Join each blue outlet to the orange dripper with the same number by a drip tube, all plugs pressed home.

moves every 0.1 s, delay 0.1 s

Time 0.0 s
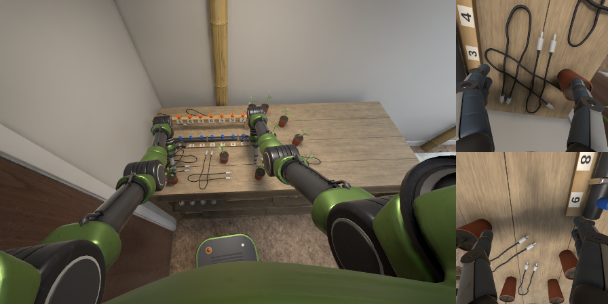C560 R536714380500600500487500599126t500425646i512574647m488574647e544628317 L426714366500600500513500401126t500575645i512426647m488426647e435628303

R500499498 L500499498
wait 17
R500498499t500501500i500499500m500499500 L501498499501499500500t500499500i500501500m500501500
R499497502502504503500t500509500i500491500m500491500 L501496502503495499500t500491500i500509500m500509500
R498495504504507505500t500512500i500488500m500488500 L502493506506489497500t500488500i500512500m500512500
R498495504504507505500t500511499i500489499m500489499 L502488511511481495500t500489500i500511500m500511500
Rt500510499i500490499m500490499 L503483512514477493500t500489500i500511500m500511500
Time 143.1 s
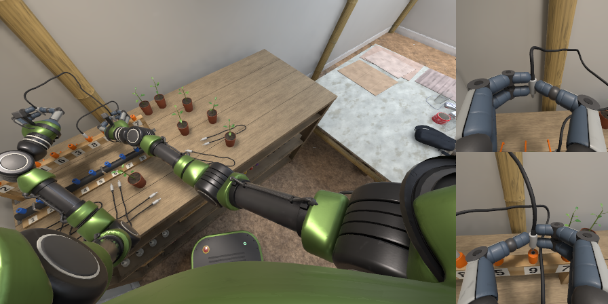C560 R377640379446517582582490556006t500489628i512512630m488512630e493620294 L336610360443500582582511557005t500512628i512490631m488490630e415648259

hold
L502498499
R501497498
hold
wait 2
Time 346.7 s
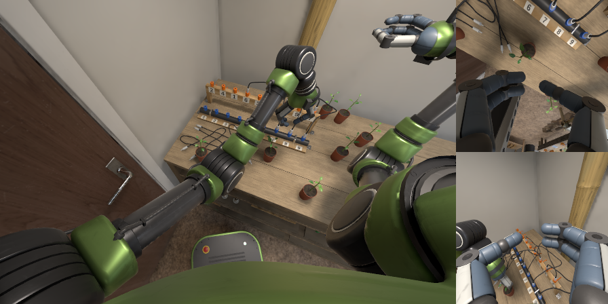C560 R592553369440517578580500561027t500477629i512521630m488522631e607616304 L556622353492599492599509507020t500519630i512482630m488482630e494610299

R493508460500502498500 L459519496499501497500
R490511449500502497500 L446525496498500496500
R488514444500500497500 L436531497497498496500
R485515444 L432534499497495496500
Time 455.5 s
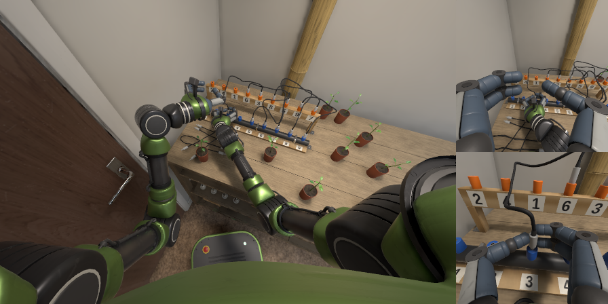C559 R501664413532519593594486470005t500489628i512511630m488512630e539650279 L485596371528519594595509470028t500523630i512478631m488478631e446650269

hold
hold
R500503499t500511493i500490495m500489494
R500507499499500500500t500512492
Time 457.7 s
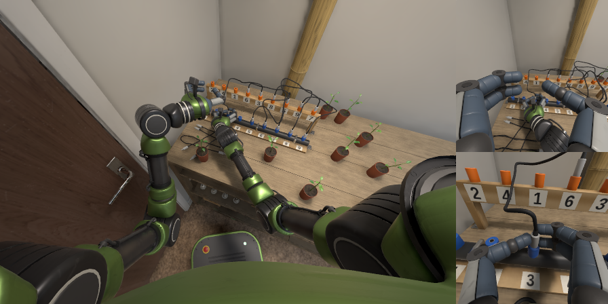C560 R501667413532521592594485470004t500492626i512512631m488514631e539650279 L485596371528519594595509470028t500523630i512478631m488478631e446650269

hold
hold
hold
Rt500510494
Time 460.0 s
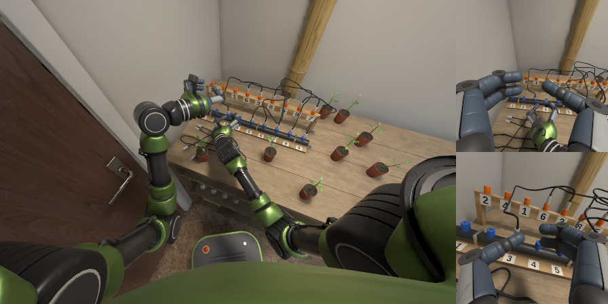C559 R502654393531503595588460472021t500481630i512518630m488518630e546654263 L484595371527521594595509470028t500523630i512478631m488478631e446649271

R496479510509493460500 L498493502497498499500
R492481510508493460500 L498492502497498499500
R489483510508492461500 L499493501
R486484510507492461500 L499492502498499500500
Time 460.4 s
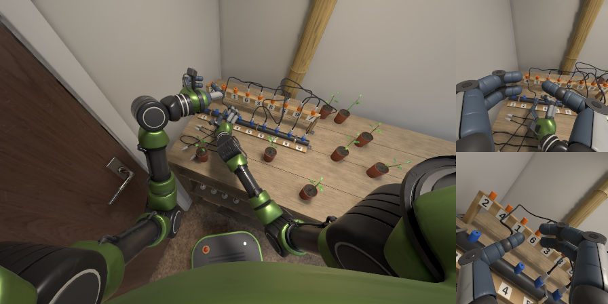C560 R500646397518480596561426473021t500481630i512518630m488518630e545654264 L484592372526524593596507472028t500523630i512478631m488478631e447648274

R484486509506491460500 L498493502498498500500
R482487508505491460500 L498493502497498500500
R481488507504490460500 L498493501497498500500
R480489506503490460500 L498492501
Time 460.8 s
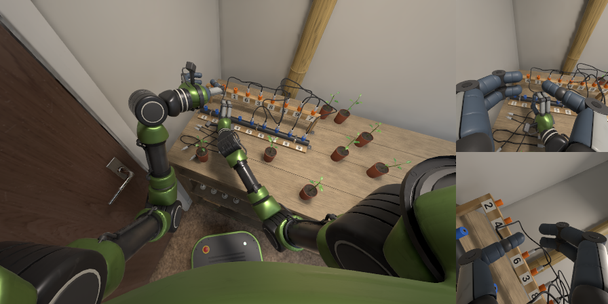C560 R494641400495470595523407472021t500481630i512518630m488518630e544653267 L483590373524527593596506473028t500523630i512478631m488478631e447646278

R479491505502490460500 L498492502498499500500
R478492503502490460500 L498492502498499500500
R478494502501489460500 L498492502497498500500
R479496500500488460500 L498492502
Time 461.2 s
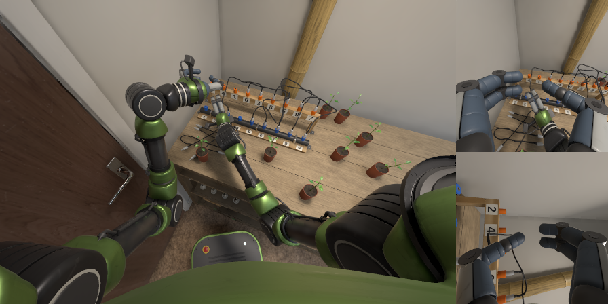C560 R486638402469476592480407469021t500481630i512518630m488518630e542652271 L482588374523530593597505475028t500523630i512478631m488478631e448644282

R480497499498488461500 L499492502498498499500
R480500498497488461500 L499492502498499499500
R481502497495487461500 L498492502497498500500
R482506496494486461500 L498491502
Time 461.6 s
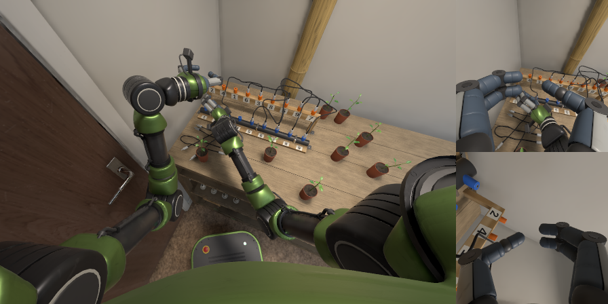C560 R478638402450499586443425466021t500481630i512518630m488518630e539651276 L481585376521532592597504476028t500523630i512478631m488478631e448642286

R483509495492486462500 L498492503497498500500
R484512495491485463500 L498491503
R484514494489484464500 L498491502497498500500
R485517494487483465500 L498491502497498500500
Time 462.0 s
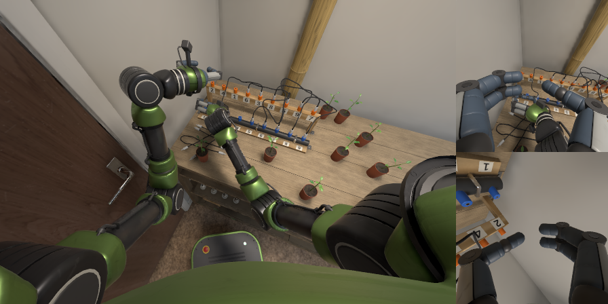C560 R472643401442532575421454460021t500481630i512518630m488518630e534648282 L481583377519535592598503478028t500523630i512478631m488478631e449639290

R485519495486482465500 L498491503497498500500
R487521495485481467500 L498491503497498500500
R488521495483480468500 L498491503496498500500
R490521495482479469500 L498491502496498500500
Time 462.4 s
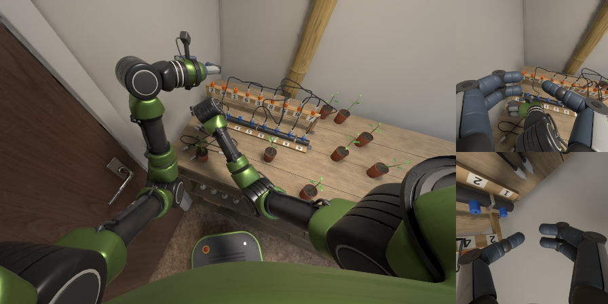C560 R467651399449567554418480447021t500481630i512518630m488518630e527642291 L480580378517539590598502481028t500523630i512478631m488478631e449636294

R491520494481478470500 L498491502496498499500
R493519493481478471500 L498491502497498499500
R495518493480478473500 L498491502497497500500
R498517493481479476500 L499491502497497500500
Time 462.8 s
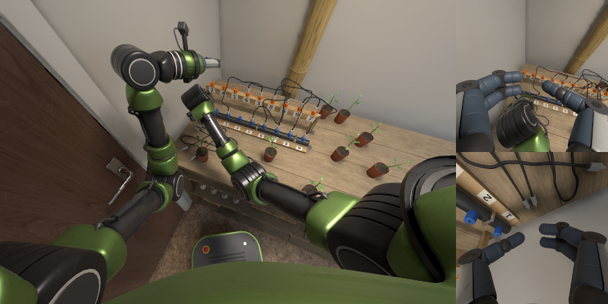C560 R464659396468592524429493429021t500481630i512518630m488518630e518633301 L479577379515543589599501483028t500523630i512478631m488478631e450632299

R500518493482481480500 L499492501497498500500
R501524493486485485500 L500494501
R502529494491490490500 L500496500498499500500
R502529496496495495500
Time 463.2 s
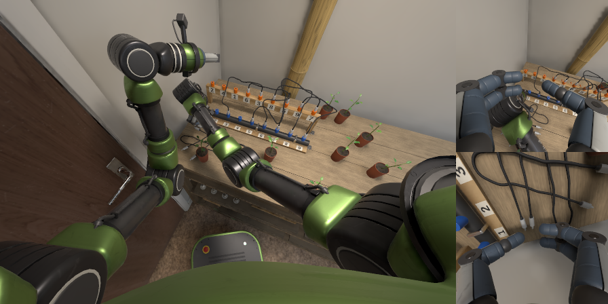C560 R465667393488599498445492417021t500481630i512518630m488518630e512623309 L478575380513546588599500486028t500523630i512478631m488478631e451629302

R501525498
R501515499
R501507499500500500500
hold
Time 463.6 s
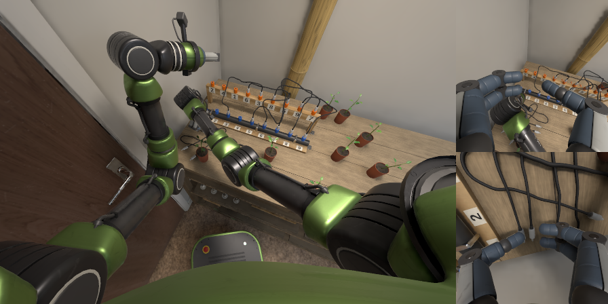C560 R465675393491600496447492416021t500481630i512518630m488518630e511622310 L478574380512547587599500486028t500523630i512478631m488478631e451628303

hold
hold
R501509493
R501519488499501499500
R501525488
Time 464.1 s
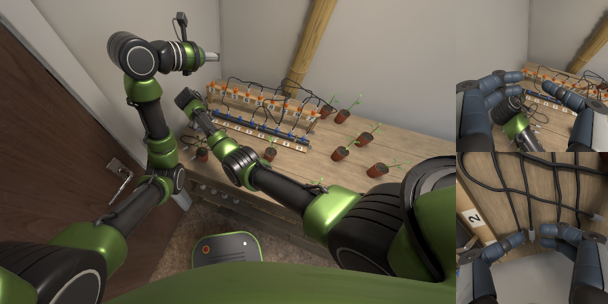C560 R465677392491600496447492416021t500481630i512518630m488518630e511622309 L478575380512547587599500486028t500523630i512478631m488478631e451628303

R501523493
R501517498
R501511499
R501504501
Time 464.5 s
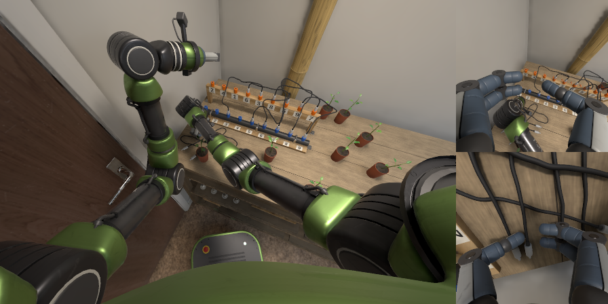C560 R465685390492600495446491416021t500481630i512518630m488518630e511624308 L478575380512547587599500486028t500523630i512478631m488478631e451628303

R501501502
R501500505
R500500507
R497500507
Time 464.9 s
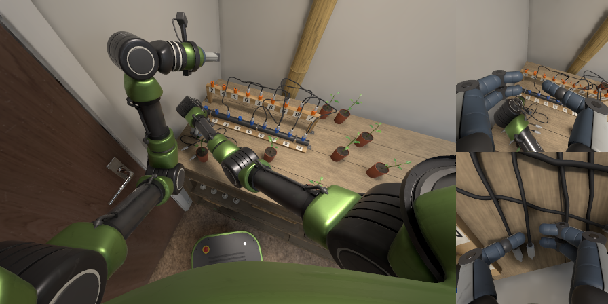C560 R465686391492600495446491416020t500482629i512518630m488518630e511623309 L478574380512547587599500486028t500523630i512478631m488478631e451628303

R493500506
R489500506t500498501
R489501505
R492504502
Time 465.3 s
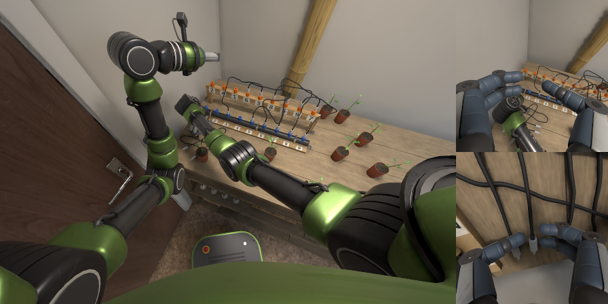C560 R462686394492600495446491416020t500482629i512518630m488518630e508618312 L478575380512547587599500486028t500523630i512478631m488478631e451628303

R497507499 L500499499
R500508498t500497502
Rt500497503
R501507497t500496504
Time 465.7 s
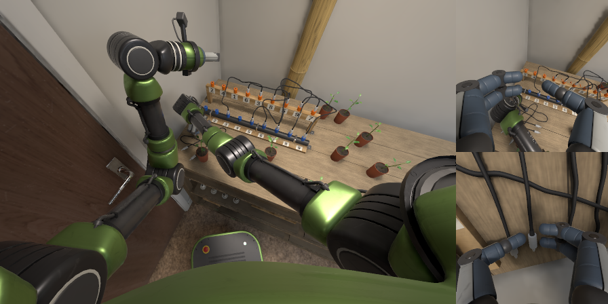C559 R461686395493600495446492416019t500483627i512518630m488518630e506614315 L478574380512547587599500486028t500523630i512478631m488478631e450629303

hold
Rt500495505
Rt500500504i500496500m500496500
Rt500502503i500495500m500495500
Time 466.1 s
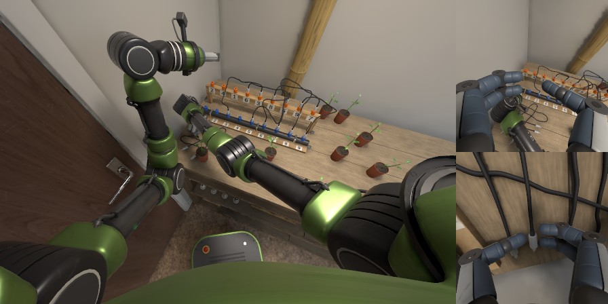C559 R461686395493600496446492416018t500483627i512518630m488518630e506614315 L478574381512547587599500486028t500523630i512478631m488478631e450628303

Rt500502502i500495500
Rt500503502i500495500m500495500
Rt500502502i500496500m500495500 L500499499
Rt500498502i500499500m500500501
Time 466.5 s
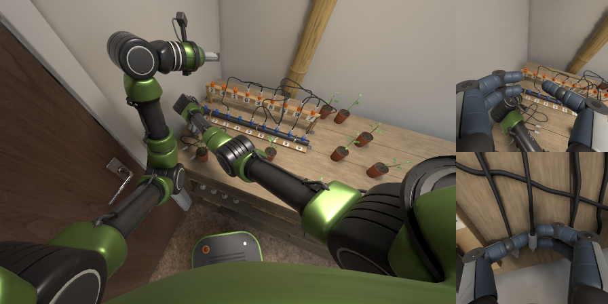C560 R461686395493600496446492416008t500487627i512512630m488513631e506614314 L478574381512547587599500486028t500523630i512478631m488478631e450628303

Rt500500501i500498499m500498499
Rt500502500i500497499m500496498
Rt500504499i500496498m500495497
hold
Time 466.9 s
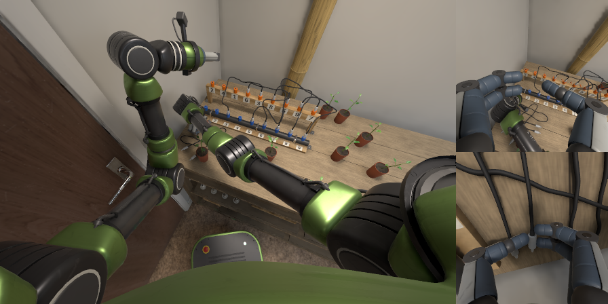C560 R461686395492600495446492416007t500488626i512511630m488512631e506614314 L478574381512547587599500486028t500523630i512478631m488478631e450628303

hold
hold
R501504496t500506498i500494497m500494497
R501503496t500507497i500493497m500493496
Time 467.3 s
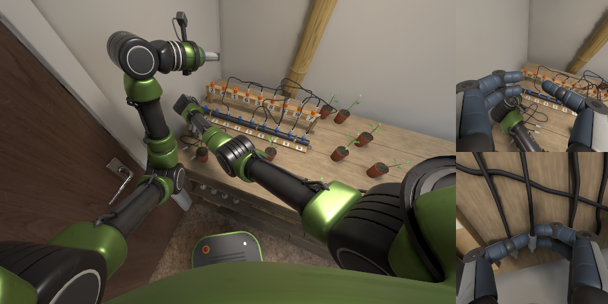C560 R461687395492600495446492416006t500488626i512511630m488512630e506614314 L478574380512547587599500486028t500523630i512478631m488478631e451628303

R501500497
R501497497t500507497
R501491498500500501500
R502485499500501502500 L501500497
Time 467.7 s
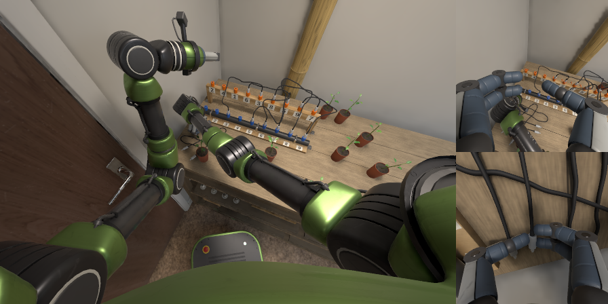C560 R461686394492600495446491416005t500489626i512510630m488512630e507614314 L478574380512547587599500486028t500523630i512478631m488478631e451628303

R503479501500504503500 L502502496499501499500
R504475501498506505500 L503504495498502498500
R504471502497509508500 L504506493496503497500
R505468502496512512500 L504509492495503497500
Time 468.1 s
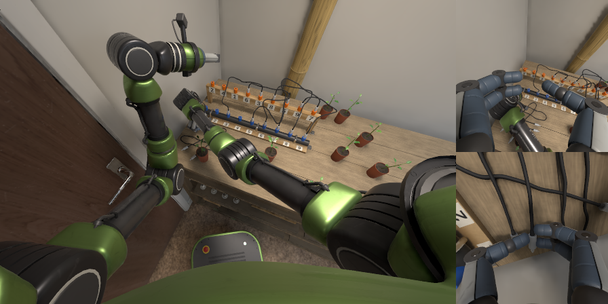C560 R461679395488599494443488419005t500489626i512511630m488512630e508617313 L479575379514548587599498485028t500523630i512478631m488478631e450629303

R507464502496516516500 L505512489494504497500
R508460502495519519500 L505515487493505496500
R509455501495522523500 L505518484493506496500
R509451502494524526500 L505520483492507496500
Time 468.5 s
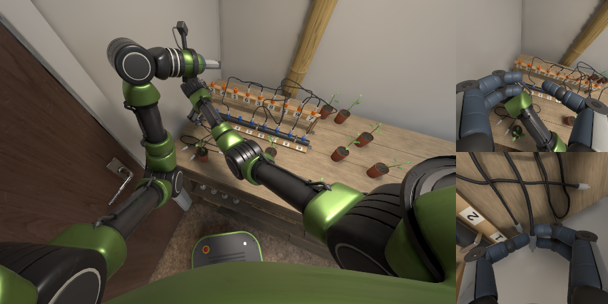C560 R463666396467594494432472433005t500489626i512511630m488512630e513620314 L480580376521554582598493480028t500523630i512478631m488478631e449630301

R510447502494526529500 L504524481492507497500
R511442503493528531500 L504526480492507497500
R513439503493530533500 L502529480493508498500
R514436504493532533500 L501530481494508499500
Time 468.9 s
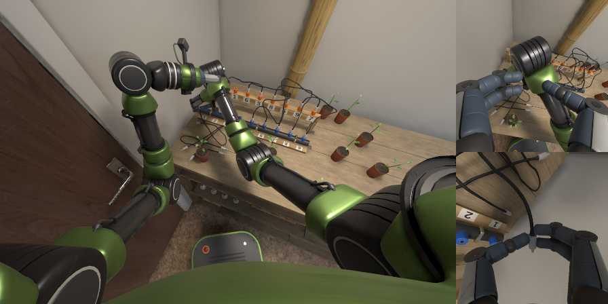C560 R465647398436576505429443459005t500489626i512510630m488512630e522624314 L482589369530560574595486473028t500523630i512478631m488478631e447635296

R514436504494533533500 L500530483497507500500
R514434504494534532500 L499531485499506501500
R515434504493535532500 L498531488502505502500
R515434504493536531500 L498532490504505503500
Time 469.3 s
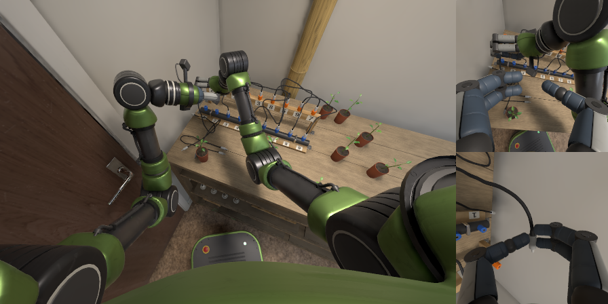C560 R470623400418548532447416490005t500489626i512510630m488512630e530629313 L481600364536563569593485465028t500523630i512478631m488478631e444641288

R514435504492536531500 L498531493507504504500
R514436504492536531500 L498531496509503505500
R515438504491536532500 L499530499510502505500
R515440504490536533500 L501529502511501505500
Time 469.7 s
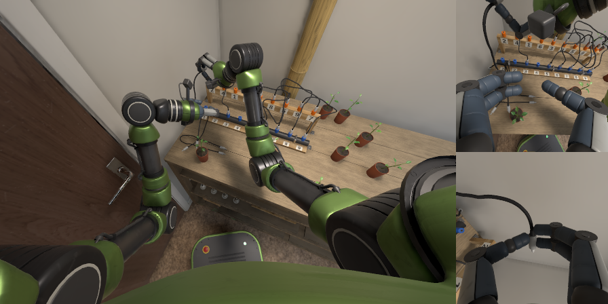C560 R475600403426522564484402515005t500489626i512510630m488512630e533631311 L481611362536558573591493460028t500523630i512478631m488478631e444647276

R516442503489535533500 L502527504512500505500
R515443503489535534500 L503525505513499504500
R515446502488534534500 L505523507514498503500
R515448501488533535500 L506521508514497502500
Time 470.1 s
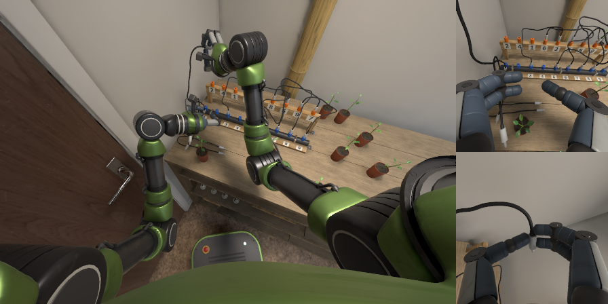C560 R481579405455507589532408524005t500489626i512510630m488512630e530629312 L481621364533549581592504460028t500523630i512478631m488478631e444651264

R515450499487532535500 L508519510513496500500
R514452498487532536500 L509518511512494498500
R512454496488530535500 L509517511511493496500
R510458494489527534500 L508515510511492495500
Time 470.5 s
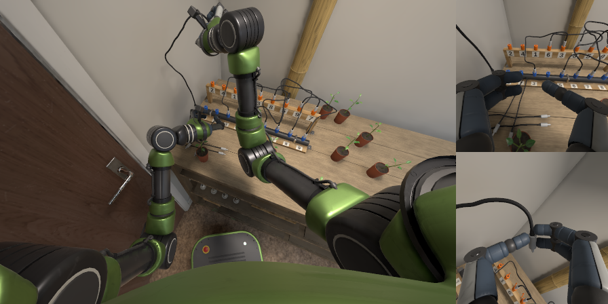C560 R487562406489510599574435515005t500489626i512510630m488512630e523622317 L484627368528535589594509466028t500523630i512478631m488478631e445654254

R507462492490524532500 L506513509509492495500
R505466491491521529500 L505512508508491495500
R503470491492518526500 L505510507506492495500
R503474492493515523500 L504509505505493495500
